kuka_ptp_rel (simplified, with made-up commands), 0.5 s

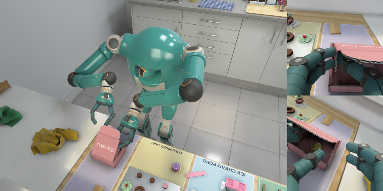R joints 65 50 -41 139 13 -89 131, 525 -92 135, 86 21 -46, 40 -85 34, 36, tips 0 -27 146, 12 26 146, -12 26 146. L joints 122 43 -111 121 -159 82 36, 577 38 86, 89 -6 -45, -5 -100 3, 0, tips 0 9 145, 12 -7 146, -12 -6 147. Torso joints 401. Base. Camera 1040 400 931, -66 -32 -68, -40 91 -4

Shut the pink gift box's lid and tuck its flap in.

R: PTP_REL {A1 7.83, A2 4.60, A3 -3.91, A4 0.10, A5 8.00, A6 0.70, A7 -14.19}
R: GRIP(36.2)
L: PTP_REL {A1 0.20, A2 0.12, A3 0.09, A4 0.13, A5 0.12, A6 0.06, A7 -0.09}
L: GRIP(0.4)
SET_torso({t1 -1.0})
